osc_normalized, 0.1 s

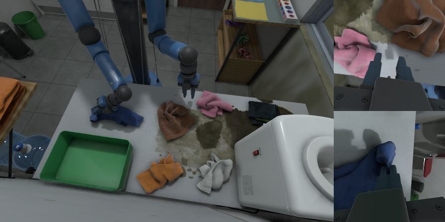R 503 -42 799, 21 -75 -62, 17 -60 78, 4. L 375 432 878, 18 17 -97, -16 -97 -20, 30. Base. Camera 824 367 1540, -45 -5 -89, -14 99 2

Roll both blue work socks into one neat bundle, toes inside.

[-0.014, 0.035, -0.017, -0.016, -0.007, -0.001, 0.99, 0.000, 0.000, 0.000, 0.000, 0.000, 0.000, 0.36, 0.000, 0.000, 0.000]
